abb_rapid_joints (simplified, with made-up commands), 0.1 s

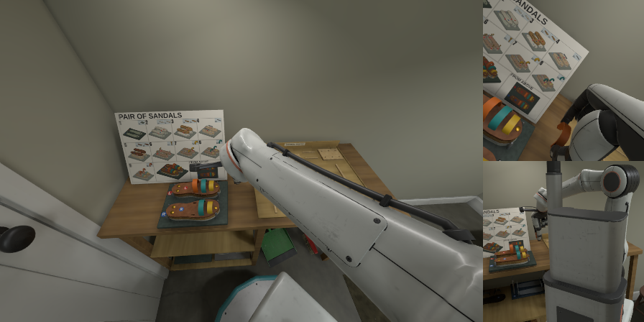R joints -73 -11 119 -43 43 36, 267 485 927, 8 7 -99, 70 71 10, 25, tips 20 35 177, 21 99 178, 9 64 89, -14 61 79, -31 60 72. Torso joints 318. Base. Head 43 46. Camera -1 212 1386, 51 47 -72, 68 -73 0
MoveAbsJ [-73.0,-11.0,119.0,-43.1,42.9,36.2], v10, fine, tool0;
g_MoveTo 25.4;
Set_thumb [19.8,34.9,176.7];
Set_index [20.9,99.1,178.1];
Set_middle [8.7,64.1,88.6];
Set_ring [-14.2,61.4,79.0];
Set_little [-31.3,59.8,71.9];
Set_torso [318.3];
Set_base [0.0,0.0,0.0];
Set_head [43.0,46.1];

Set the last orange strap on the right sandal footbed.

MoveAbsJ [-80.6,-10.8,118.5,-47.5,48.0,42.6], v400, fine, tool0;
g_MoveTo 10.1;
Set_thumb [21.2,56.7,171.7];
Set_index [23.7,78.1,173.2];
Set_middle [8.7,64.1,88.5];
Set_ring [-14.4,61.9,78.7];
Set_little [-30.5,59.1,72.7];
Set_base [0.0,0.1,0.0];
